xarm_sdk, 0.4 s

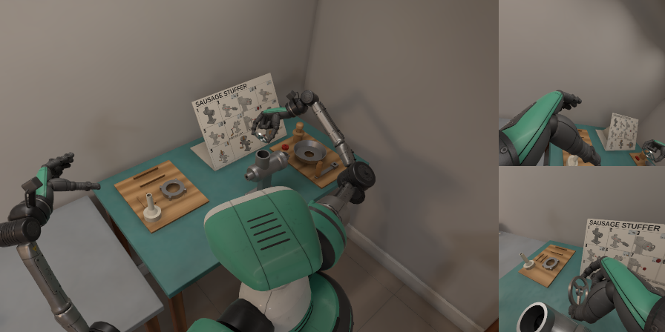R 451 -532 233, 6 65 -76, 99 -13 -4, 38, tips 15 10 124, 15 82 125, 6 45 63, -10 43 56, -22 42 50. L 599 85 430, -9 -93 -34, -97 16 -18, 96, tips 15 12 123, 21 -106 124, 4 -106 125, -13 -107 122, -28 -104 102. Base. Camera -92 430 1070, 39 -64 -67, -83 -55 4
right.set_servo_cartesian([451.3, -532.2, 233.0, -176.8, -40.8, 80.2])
right.set_gripper_position(340)
right.move_thumb(14.5, 10.2, 124.3)
right.move_index(14.5, 81.8, 125.2)
right.move_middle(6.4, 45.4, 62.8)
right.move_ring(-10.3, 43.2, 55.5)
right.move_little(-22.0, 42.1, 50.4)
left.set_servo_cartesian([599.1, 84.9, 430.2, -152.0, -67.1, -125.3])
left.set_gripper_position(850)
left.move_thumb(15.0, 12.0, 123.1)
left.move_index(21.1, -105.6, 124.2)
left.move_middle(4.0, -106.2, 125.3)
left.move_ring(-12.6, -106.9, 121.5)
left.move_little(-28.1, -104.4, 102.2)
base.move(0.0, 0.0, 0.0)

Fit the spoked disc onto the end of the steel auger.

right.set_servo_cartesian([385.4, -607.5, 229.2, -163.7, -51.9, 61.1])
right.set_gripper_position(207)
right.move_thumb(16.0, 25.9, 122.5)
right.move_index(15.8, 67.3, 123.6)
right.move_middle(6.4, 45.4, 62.7)
right.move_ring(-10.6, 43.5, 55.4)
right.move_little(-21.6, 42.1, 50.3)
left.set_servo_cartesian([599.0, 85.2, 430.3, -152.0, -67.0, -125.3])
base.move(-0.1, -0.1, 0.0)
